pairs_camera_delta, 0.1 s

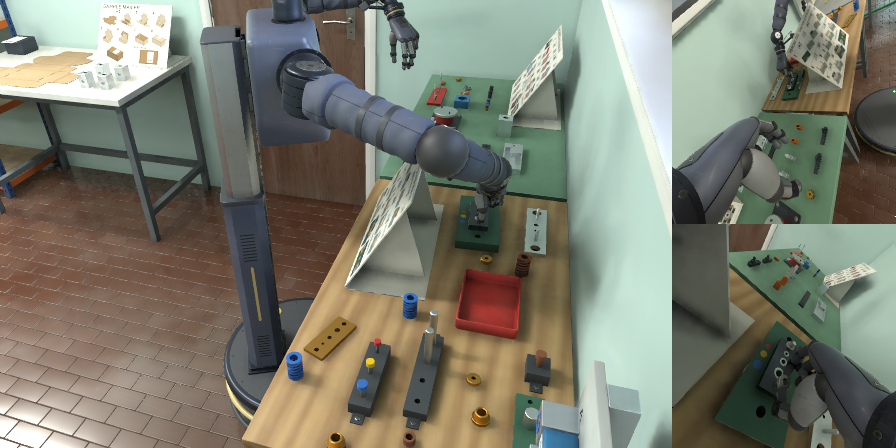R 380 -19 1444, 4 82 56, 24 -56 80, 8, tips 17 31 106, 18 63 107, 6 44 64, -10 42 58, -22 41 52. L 210 -526 1784, 4 83 56, -45 -49 75, 57, tips 15 -11 124, 24 -82 125, 6 -83 126, -10 -40 66, -21 -40 59. Base. Camera 1672, -4 -83 -56

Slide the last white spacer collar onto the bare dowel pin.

R: position x=+0 y=+2 z=+1 grip=-4 thumb thumb_x=+0 thumb_y=+1 thumb_z=-1 index index_x=+1 index_y=-4 index_z=-1 middle middle_x=+0 middle_y=+0 middle_z=+1 ring ring_x=+0 ring_y=+0 ring_z=+0 little little_x=+0 little_y=+0 little_z=+0 | L: position x=+0 y=+0 z=+0 grip=-1 thumb thumb_x=+0 thumb_y=+0 thumb_z=+0 index index_x=+0 index_y=+0 index_z=+0 middle middle_x=+0 middle_y=+0 middle_z=+0 ring ring_x=+0 ring_y=+0 ring_z=+0 little little_x=+0 little_y=+0 little_z=+0 | base forward=+0 left=+0 turn_left=+0.0
